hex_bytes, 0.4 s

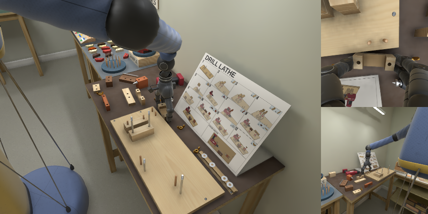R 23 719 871, 0 100 0, -31 0 95, 100, tips 0 -63 177, 15 60 178, -15 60 178. Base. Camera 749, 0 63 78, 100 0 0

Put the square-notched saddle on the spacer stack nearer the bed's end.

8717D250A7FC7FC8F170A8007F480A800800800800800800800800800
